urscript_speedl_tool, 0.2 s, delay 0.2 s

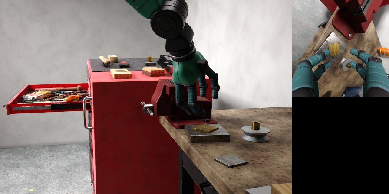R 144 183 855, 37 84 41, 56 -55 62, 51, tips 18 -34 147, 18 33 147, -18 33 147, -18 -33 147. Camera 281, 0 19 98, 100 0 0

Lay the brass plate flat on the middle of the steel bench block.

speedl(in_tool([-0.003, 0.017, -0.053, 0.03, -0.01, -0.01]), a=5)
rq_move(114)
set_thumb([0.000, 0.000, 0.000])
set_index([0.000, 0.000, 0.000])
set_middle([0.000, 0.000, 0.000])
set_ring([0.000, 0.000, 0.000])
